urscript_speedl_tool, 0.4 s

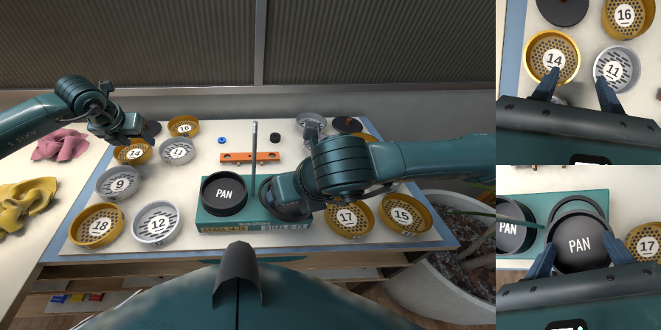R 90 370 261, -10 89 44, 97 0 23, 76. L -305 387 451, 1 90 44, 100 -2 0, 60. Base. Head -2 47. Camera 480, 0 73 68, 100 0 0

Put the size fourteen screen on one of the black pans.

speedl(in_tool([0.000, 0.000, 0.000, 0.00, 0.00, 0.00]), a=5) # right
rq_move(68) # right
speedl(in_tool([0.054, -0.108, 0.055, 0.04, 0.00, -0.06]), a=5) # left
rq_move(117) # left
set_base([0.000, 0.000, 0.000])
set_head([0.00, 0.00])
